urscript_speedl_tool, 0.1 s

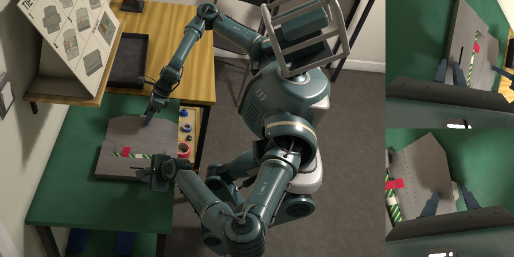R -80 966 1001, -38 91 -16, -1 17 99, 55. L -58 954 711, -49 76 42, 2 -47 88, 16. Base. Camera 989, 7 71 70, 99 -10 0

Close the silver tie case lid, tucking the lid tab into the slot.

speedl(in_tool([0.000, 0.000, 0.000, 0.00, 0.00, 0.00]), a=5) # right
rq_move(128) # right
speedl(in_tool([0.000, 0.000, 0.000, 0.00, 0.00, 0.00]), a=5) # left
rq_move(220) # left
set_base([0.000, 0.000, 0.00])
